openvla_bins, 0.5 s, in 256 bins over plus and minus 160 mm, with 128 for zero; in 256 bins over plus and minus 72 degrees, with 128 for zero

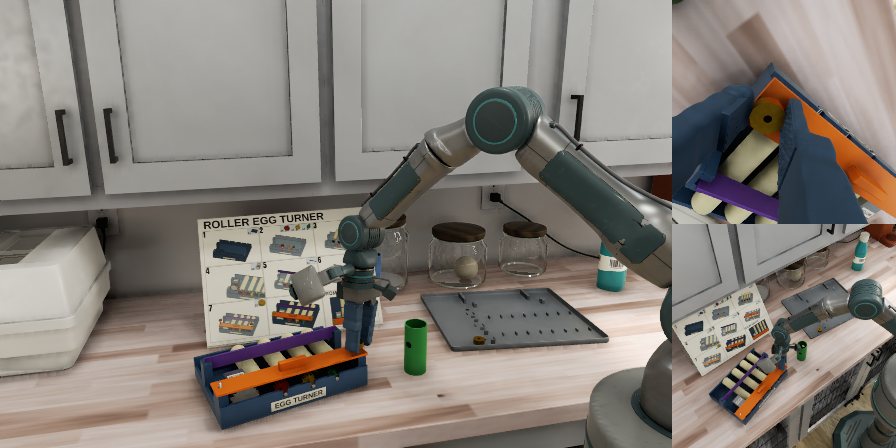R 38 262 1146, -6 99 15, -61 8 -79, 27. Base. Camera 648, -2 -96 -26

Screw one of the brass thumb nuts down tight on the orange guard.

124 126 138 130 227 155 1 128 128 128
